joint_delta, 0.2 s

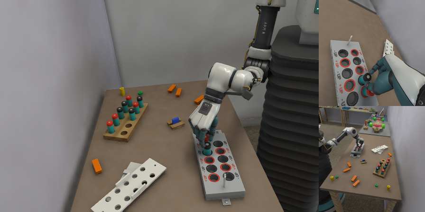R joints 6 4 108 -6 -79 15, 464 -274 85, -2 0 -100, 97 -26 -2, 14, tips 16 26 125, 15 65 126, 7 45 63, -10 43 55, -22 42 50. Torso joints 411. Base. Camera 1081 -49 667, -70 -45 -55, -48 87 -10

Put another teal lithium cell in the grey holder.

R509559506539479540507t500495500i500506500m500498505r500499504l501499503 B500500500
